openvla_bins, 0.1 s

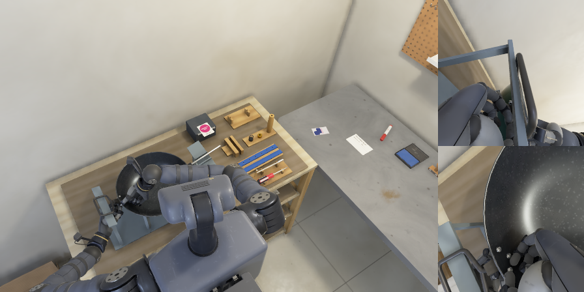R -386 235 1462, -69 72 4, 7 1 100, 3, tips 18 34 106, 18 60 108, 6 43 73, -10 40 65, -21 39 59. L -390 237 1465, 78 -62 2, 44 53 -73, 0, tips 17 -37 107, 19 -54 108, 7 -44 66, -10 -42 59, -22 -41 53. Base. Camera 1478, 2 -62 -78

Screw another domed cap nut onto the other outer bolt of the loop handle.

128 128 128 128 128 128 10 128 128 128 128 128 128 128 128 128 128 128 128 128 128 128 128 128 128 128 128 128 0 128 128 128 128 128 128 128 128 128 128 128 128 128 128 128 128 128 128
